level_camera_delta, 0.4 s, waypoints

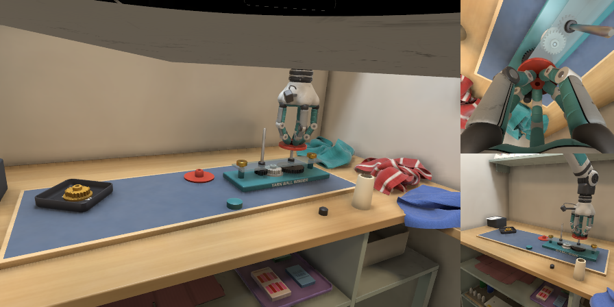R 180 168 767, 0 100 0, -16 0 99, 17, tips 0 -16 147, 17 -5 147, 10 14 146, -10 13 147, -15 -4 147. Camera 289, 1 27 96, 100 -5 0

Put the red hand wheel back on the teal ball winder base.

R500511499500502500485t500512494i483504490m490488491r510487491l517502490
